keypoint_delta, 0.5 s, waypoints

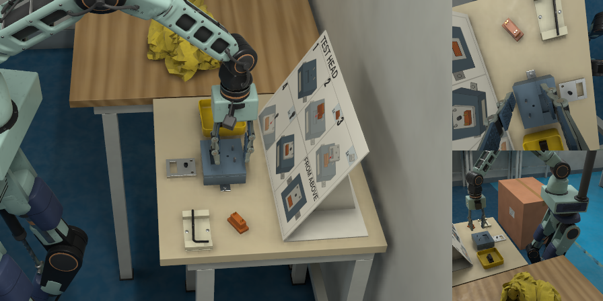R 45 1191 1246, 0 100 1, -99 0 -12, 54. Base. Camera 2082, 2 69 73, 100 -3 0

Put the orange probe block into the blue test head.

R513505385478500443519500552 B499499500
